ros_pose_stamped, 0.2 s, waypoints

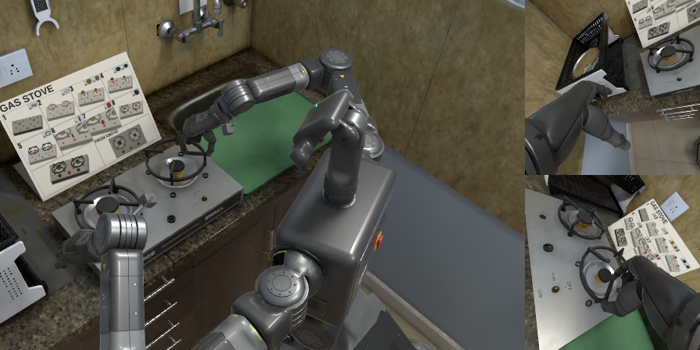R 464 -183 988, 3 2 -100, 90 43 3, 31, tips 15 15 124, 14 77 125, 6 45 62, -10 43 56, -22 41 51. L 395 309 1110, 0 0 -100, -100 0 0, 96, tips 15 12 123, 21 -106 124, 4 -106 125, -13 -107 122, -28 -104 102. Base. Camera -129 724 2039, 27 -63 -72, -89 -45 6
right_pose: {position: {x: 0.4644, y: -0.1832, z: 0.9883}, orientation: {x: 0.535, y: 0.845, z: 0.015, w: 0.007}}
right_gripper: {position: 0.0313}
right_thumb: {thumb_x: 0.0147, thumb_y: 0.0151, thumb_z: 0.1244}
right_index: {index_x: 0.0144, index_y: 0.0775, index_z: 0.1255}
right_middle: {middle_x: 0.0063, middle_y: 0.0454, middle_z: 0.0625}
right_ring: {ring_x: -0.0099, ring_y: 0.0431, ring_z: 0.0559}
right_little: {little_x: -0.0216, little_y: 0.0412, little_z: 0.0511}
left_pose: {position: {x: 0.3951, y: 0.3092, z: 1.1105}, orientation: {x: 0.707, y: -0.707, z: 0.000, w: 0.001}}
left_gripper: {position: 0.0960}
left_thumb: {thumb_x: 0.0151, thumb_y: 0.0120, thumb_z: 0.1231}
left_index: {index_x: 0.0211, index_y: -0.1057, index_z: 0.1242}
left_middle: {middle_x: 0.0040, middle_y: -0.1062, middle_z: 0.1253}
left_ring: {ring_x: -0.0125, ring_y: -0.1069, ring_z: 0.1215}
left_little: {little_x: -0.0281, little_y: -0.1044, little_z: 0.1022}
base: {forward: 0.0000, left: 0.0000, turn_left: 0.000}

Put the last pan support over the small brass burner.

right_pose: {position: {x: 0.4651, y: -0.1800, z: 0.9748}, orientation: {x: 0.535, y: 0.845, z: 0.019, w: 0.009}}
right_gripper: {position: 0.0164}
right_thumb: {thumb_x: 0.0180, thumb_y: 0.0476, thumb_z: 0.1164}
right_index: {index_x: 0.0188, index_y: 0.0448, index_z: 0.1164}
right_middle: {middle_x: 0.0064, middle_y: 0.0450, middle_z: 0.0627}
right_ring: {ring_x: -0.0102, ring_y: 0.0426, ring_z: 0.0560}
right_little: {little_x: -0.0209, little_y: 0.0403, little_z: 0.0518}
left_pose: {position: {x: 0.3948, y: 0.3091, z: 1.1108}, orientation: {x: 0.707, y: -0.707, z: 0.000, w: 0.001}}
base: {forward: 0.0000, left: -0.0001, turn_left: 0.000}
